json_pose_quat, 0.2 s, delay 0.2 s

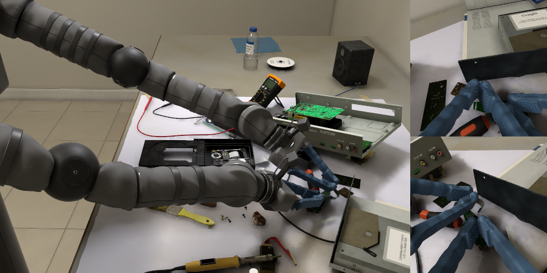R 829 55 31, 80 37 -47, 43 -90 1, 0. L 871 90 48, 78 -33 -52, -53 -80 -28, 0. Camera 587 -679 666, -3 85 -53, 100 3 0
{"right": {"position": [0.829, 0.055, 0.031], "rotation": [0.109, -0.836, -0.189, -0.503], "gripper": 0.000}, "left": {"position": [0.871, 0.090, 0.048], "rotation": [0.017, 0.814, -0.314, 0.489], "gripper": 0.000}}

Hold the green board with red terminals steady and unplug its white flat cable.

{"right": {"position": [0.821, 0.050, 0.006], "rotation": [0.106, -0.847, -0.185, -0.488]}, "left": {"position": [0.877, 0.081, 0.066], "rotation": [0.017, 0.814, -0.314, 0.488]}}
